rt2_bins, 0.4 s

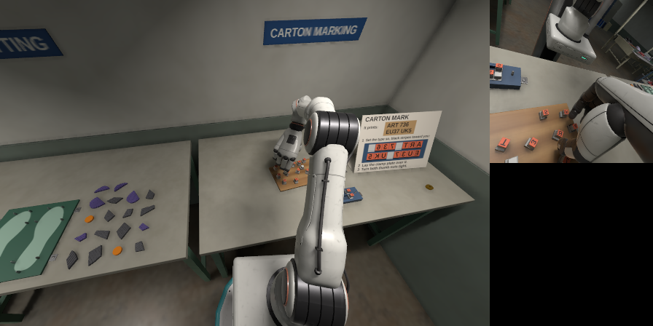R 574 -89 74, -1 -1 -100, -86 51 1, 27, tips 21 33 177, 21 100 178, 9 62 105, -14 57 93, -30 55 84. Base. Camera 21 152 729, 67 -3 -74, -5 -100 0

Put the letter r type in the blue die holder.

0 131 124 124 131 128 128 223 129 136 128 128 121 128 128 128 128 128 128 128 128 128 128 128 128 128
